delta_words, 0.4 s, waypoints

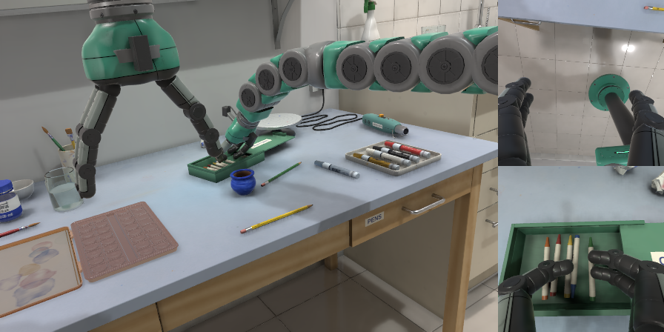R -98 356 1019, -45 78 43, 67 -1 74, 18, tips 0 -18 130, 12 16 131, -12 19 132. L -121 136 400, 0 100 0, 85 0 52, 126, tips 0 75 145, 12 -74 147, -12 -74 147. Camera 384, -4 36 93, 99 10 0

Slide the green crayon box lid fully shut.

R right 58 up 49 away 32 tipaway 1 ccw 4 tipright 2 open 12t500493500i500507500m500505499 L right 0
